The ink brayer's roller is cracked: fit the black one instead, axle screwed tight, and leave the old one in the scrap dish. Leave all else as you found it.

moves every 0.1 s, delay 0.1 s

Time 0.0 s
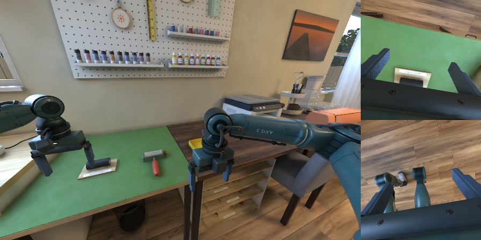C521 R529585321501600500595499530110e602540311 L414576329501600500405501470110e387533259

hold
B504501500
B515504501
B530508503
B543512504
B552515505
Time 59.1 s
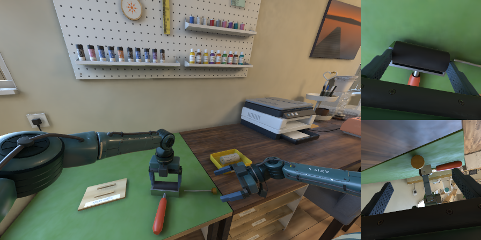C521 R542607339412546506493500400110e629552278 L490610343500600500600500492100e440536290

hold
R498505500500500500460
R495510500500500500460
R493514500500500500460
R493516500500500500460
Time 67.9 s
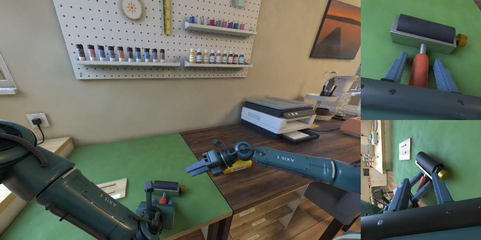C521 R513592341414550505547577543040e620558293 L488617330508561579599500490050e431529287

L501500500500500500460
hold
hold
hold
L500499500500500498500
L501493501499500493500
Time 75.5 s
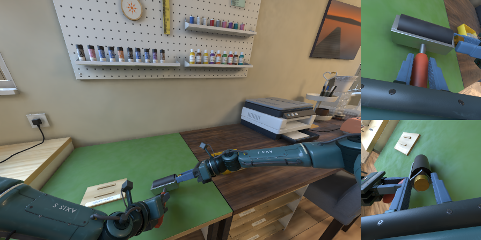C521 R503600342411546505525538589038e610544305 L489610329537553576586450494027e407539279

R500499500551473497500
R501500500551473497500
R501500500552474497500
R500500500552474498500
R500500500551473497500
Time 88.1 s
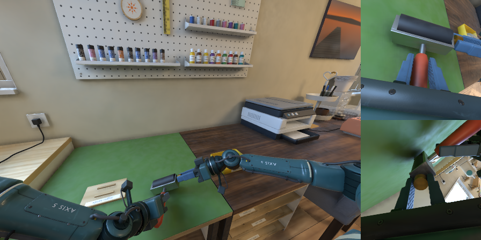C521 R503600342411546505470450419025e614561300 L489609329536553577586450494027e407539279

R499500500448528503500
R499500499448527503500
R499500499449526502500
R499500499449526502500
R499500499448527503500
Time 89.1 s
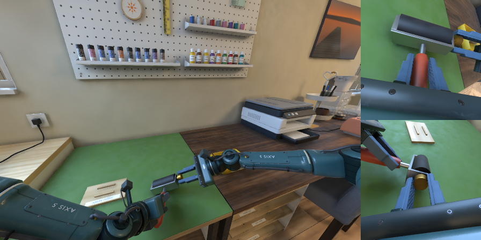C521 R503600342411546505489469594025e612550303 L489609329536553577586450494027e407539279

R499500499449527503500
R498500499448527503500
R498500499448527503500
R498500499449526502500
R498500499450526502500
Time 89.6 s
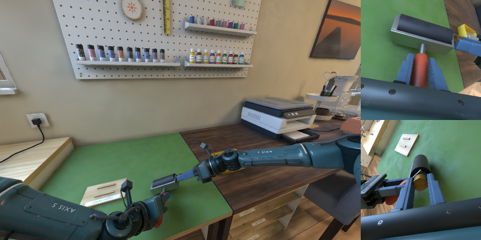C521 R503600342411546505535559573025e610543305 L489609329537553577586450494027e407539279

R498500499466518502500
R499500499486507501500
hold
hold
R498500499501500499513
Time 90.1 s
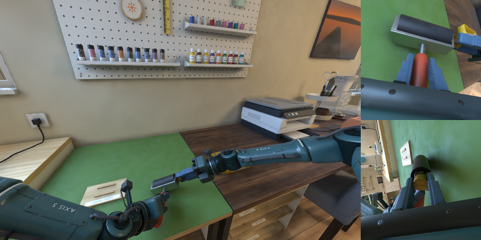C521 R503600342411546505545586524025e608539306 L489609329536553577586450494027e407539279

hold
hold
hold
R500500499501499500500
R500500500517490499500
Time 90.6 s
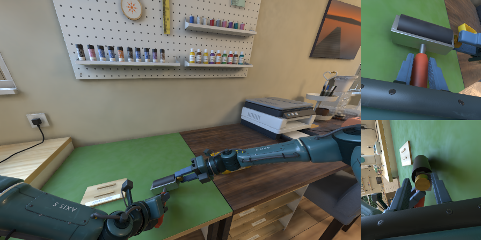C521 R503600342412546506546585525038e608539306 L489609329536553576586450494027e407538279

R501500500538480498500
R501500500549475498500
R500499500551474498500
R500500500552474497500
R501500500552474497500
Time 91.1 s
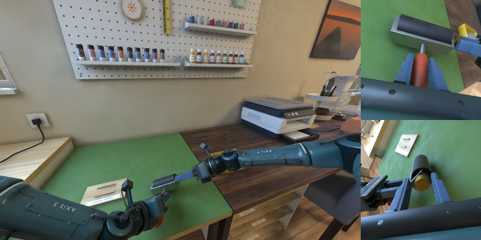C521 R503600342411546505529547584038e610544305 L489609329536553576586450494027e407538279

R501500500551473497500
R500500500551473497500
R500500500551474497500
R500499500552474497500
R500499500552474497500
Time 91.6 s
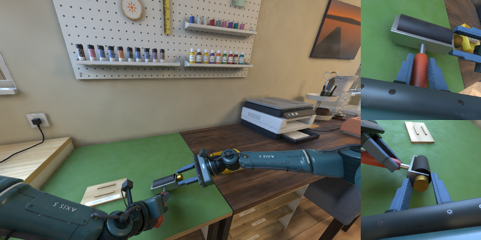C521 R503600342411546505481454587038e612551303 L489609329536553576586450494027e407538279

R500500500551474497500
R500500500551473497500
R501500500551473497500
R501500500552474497500
R500500500552474497500
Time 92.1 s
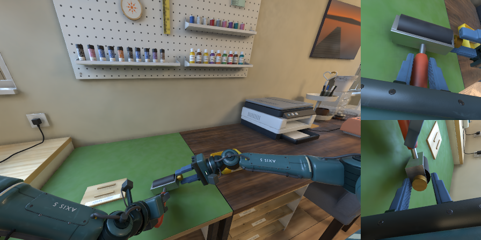C521 R503600342412546505453412497038e613557301 L489609329536553576586450494027e407538279

R500500500551473497500
R500500500551473497500
R500500500551473497500e501505498
R500500500552473497500
R500500500552473497500
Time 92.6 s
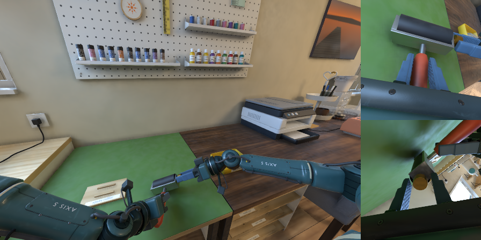C521 R503600342412546505476464410038e614562299 L489609329536553576586450494027e407538279

R500500499551473497500
R500499499551474497500
R500500500551474497500
R500500500552473497500
R500500500552473497500e499505499
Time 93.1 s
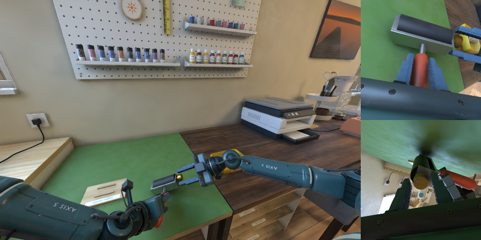C521 R503600342412546506524555420038e614567298 L489610329536553576586450494027e407539279

R500500500551473497500
R500500500551473497500
R501500500552473497500
R501500500551474497500
R500500499534483498500
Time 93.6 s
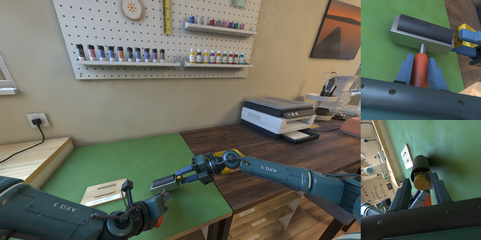C521 R503600342411546505546587516038e614571297 L489610329536553576586450494027e407539279

R499500500514493499500
hold
R500500500
R500500499499500500462
hold
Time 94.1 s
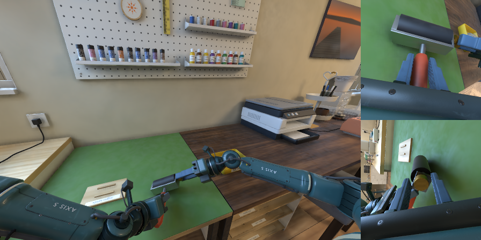C521 R503600342411546505543576549038e613572296 L489610329536553576586450494027e407539279

hold
hold
R500499500499501500500
R500499500483509501500
R500500500462520503500
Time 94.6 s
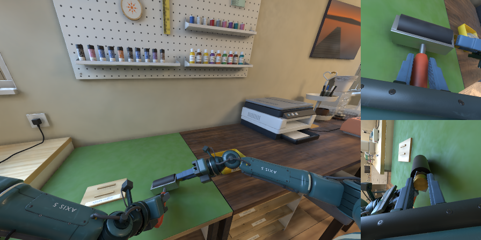C521 R503600342412546505543576548025e613572296 L489609329536553576586450494027e407539279

R500500500451526503500e501490503
R500500500449527503500
R500499500449527503500
R500500500449527503500
R500499500449527503500
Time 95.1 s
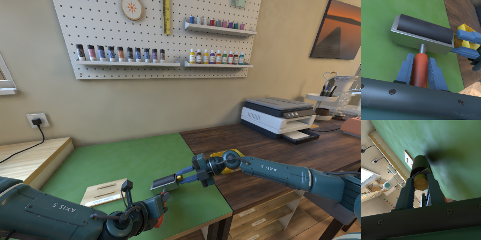C521 R503601342411546505540581457025e614568298 L489610329537553576586450494027e407539279

R499500500448527503500
R499499500448527504500e500491503
R499500500449527504500
R500499499449527503500
R500500499449527503500
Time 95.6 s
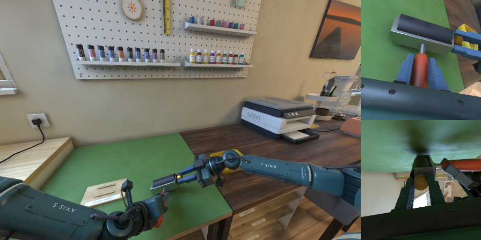C521 R503601342411546505497505400025e614564299 L489609329536553577586450494027e407539279

R499500500449527503500
R499500500448527503500
R499500500448527503500
R499500500449527503500e499487504
R500500500449527502500
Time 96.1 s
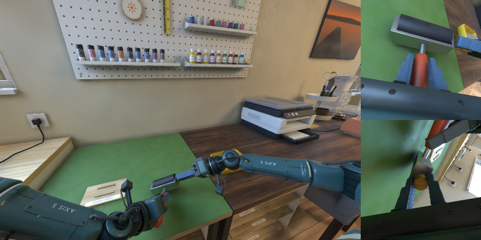C521 R503600342411546505458423451025e614561300 L489609329537553577586450494027e407539279

R500499500449527502500
R500500499448527502500
R499500499448527503500
R499500499448526503500
R499500500449526503500
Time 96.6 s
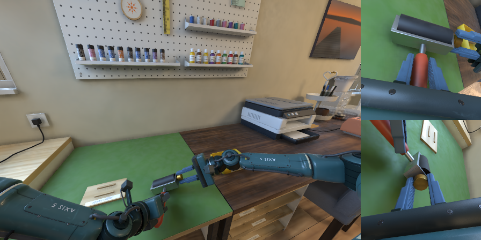C521 R503600342411546506465424555025e613554302 L489609329537553576586449494027e407539279

R499500500449526503500
R499499499448526503500
R499499499448527503500
R498500499448527502500
R498500499448527503500
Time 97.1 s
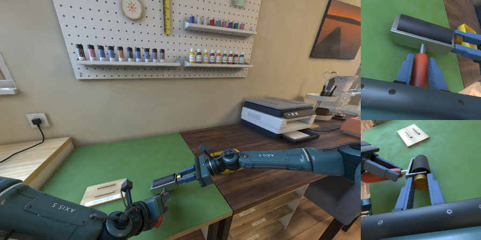C521 R503600342411546505509506599025e612548303 L489609329537553576586450494027e407539279

R499500499448526503500
R499501499447527503500
R498500499449526503500
R498500498465518502500
R499500498485508501500
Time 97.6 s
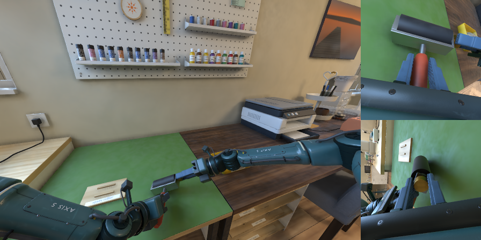C521 R503600342411546505544581539026e609541306 L489609329537553576586450493027e407538279

hold
hold
R499500498500499500515
hold
hold
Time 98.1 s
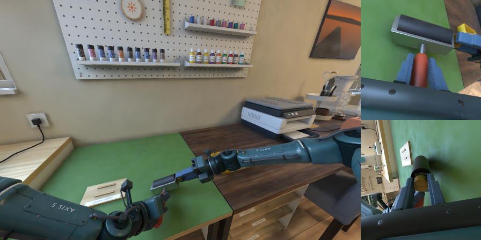C521 R503600342411546506546585525026e609540306 L489609329537553576586450494027e407539279

R500500500
hold
R508495500
R519490499
R531484499
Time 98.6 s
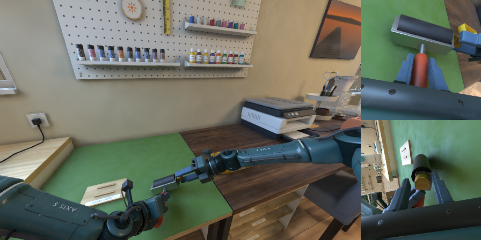C521 R505599342411546505546585525040e611539303 L489609329536553576586450494027e407538279

R539480498 L500498500
R542478498 L502494504501498502500
R543478498500500499500 L505490510501495507500
R537482499 L509495518500490513500
R520491500500500500500 L511504524500487518500
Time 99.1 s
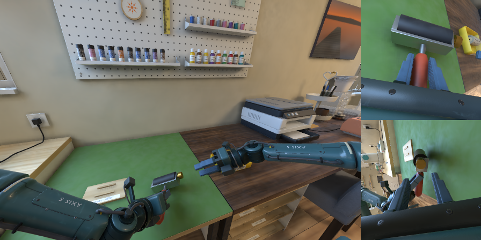C521 R524589341411546505546585525040e623539288 L490608331531555578589454497027e412535281

R506499501 L508505518501490514500
hold
hold
L500499499
hold
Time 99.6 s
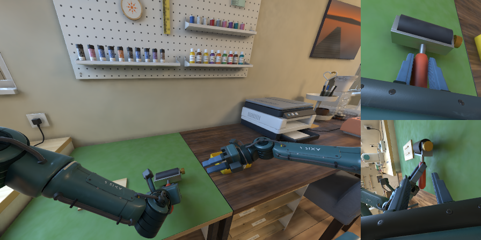C521 R529587341411546505545585525040e626542284 L493609338510559580595471510027e428532287

hold
L503501507500496505500e519497504
L506504514500492511500
L509505518501490514500e540506508
L509506518501490514500e536521508
